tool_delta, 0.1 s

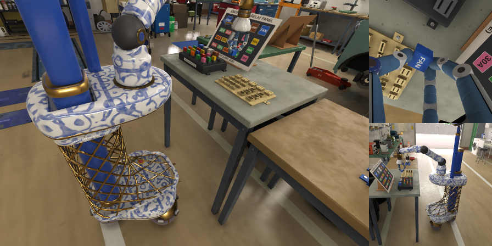R 287 276 963, 0 100 -1, 85 1 53, 15, tips 0 -35 146, 4 2 146, -5 2 146. Base. Camera 1254, 4 63 77, 100 -7 0

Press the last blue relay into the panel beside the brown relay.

R546500503500501500516t500527489i468482469m532482470 B500500500
